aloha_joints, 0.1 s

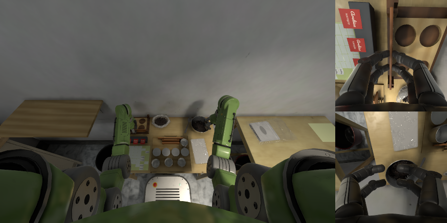R joints 16 -9 43 80 115 154 14, 457 -306 159, -1 0 -100, 8 100 0, 22, tips 18 -19 131, 18 19 131, -18 19 131, -18 -19 131. L joints 9 -9 45 59 140 117 -47, 486 264 60, 0 1 -100, 100 1 0, 0, tips 18 7 146, 18 -8 146, -18 -8 145, -18 7 145. Torso joints 766. Base. Head 0 55. Camera 105 0 851, 57 0 -82, 0 -100 0
[0.154, -0.158, 0.792, 1.026, 2.447, 2.036, -0.826, 0.00, 0.018, 0.007, 0.146, 0.018, -0.008, 0.146, -0.018, -0.008, 0.145, -0.018, 0.007, 0.145, 0.283, -0.149, 0.746, 1.404, 2.012, 2.680, 0.241, 0.18, 0.018, -0.019, 0.131, 0.018, 0.019, 0.131, -0.018, 0.019, 0.131, -0.018, -0.019, 0.131, 0.766, 0.000, 0.000, 0.000, -0.002, 0.959]

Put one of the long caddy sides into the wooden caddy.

[0.154, -0.147, 0.762, 1.020, 2.469, 1.996, -0.804, 0.00, 0.018, -0.022, 0.127, 0.018, 0.035, 0.112, -0.018, 0.032, 0.115, -0.018, -0.032, 0.116, 0.283, -0.149, 0.746, 1.404, 2.012, 2.680, 0.241, 0.18, 0.018, -0.019, 0.131, 0.018, 0.020, 0.131, -0.018, 0.020, 0.131, -0.018, -0.020, 0.131, 0.766, 0.000, 0.000, 0.000, -0.003, 0.959]
